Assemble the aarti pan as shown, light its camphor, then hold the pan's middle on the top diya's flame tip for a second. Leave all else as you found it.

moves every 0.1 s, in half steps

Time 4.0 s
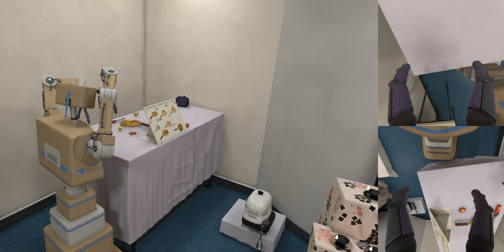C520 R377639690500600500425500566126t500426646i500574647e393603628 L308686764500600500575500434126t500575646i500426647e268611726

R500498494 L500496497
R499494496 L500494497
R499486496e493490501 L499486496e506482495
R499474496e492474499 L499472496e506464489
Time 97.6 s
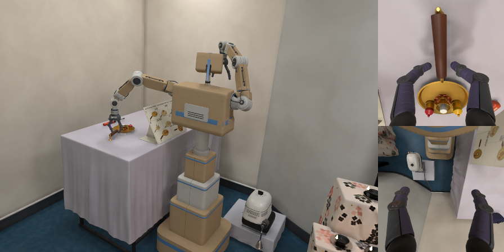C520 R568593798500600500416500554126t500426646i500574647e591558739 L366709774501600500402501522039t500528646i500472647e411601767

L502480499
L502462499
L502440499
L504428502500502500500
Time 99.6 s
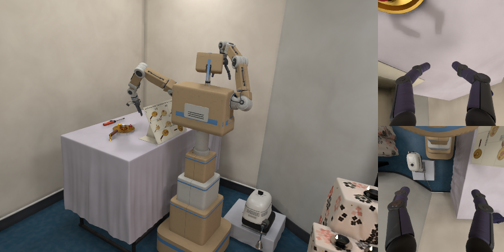C520 R568593799500600500416500554126t500426646i500574647e591558739 L406691848525591532457481588045t500531646i500470647e416588787

L574496579517532501500
L581494578518532503500e498520534
L581496575518532503500
L575496568518528500500
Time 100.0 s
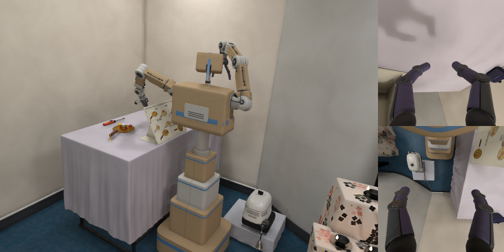C520 R568593799500600500416500554126t500426646i500574647e591558739 L423691865532588536479470593045t500531646i500470647e416591795

L550496542513518499500
hold
hold
hold
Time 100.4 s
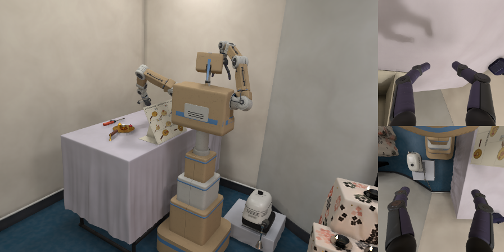C520 R568593799500600500416500554126t500426646i500574647e591558739 L427691869534586538484466593045t500531646i500470647e416593798

hold
hold
Le496510498
Le488522489
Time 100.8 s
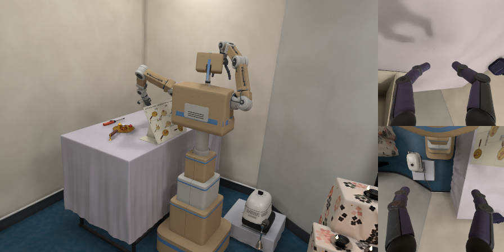C520 R568593799500600500416500554126t500426646i500574647e591558739 L427691869534586538484466593045t500531646i500470647e416594797

Le483532483
Le483536483
Le484540485
L502498499e485542486
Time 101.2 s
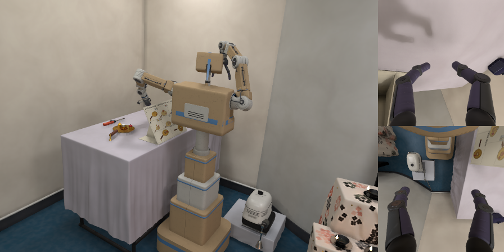C520 R568593799500600500416500554126t500426646i500574647e591557739 L427691869534586538484466592045t500531646i500469647e412600792

Le488540489
Le489542491
L512496505501504502500e493540501
L542492533507516502500e501530528
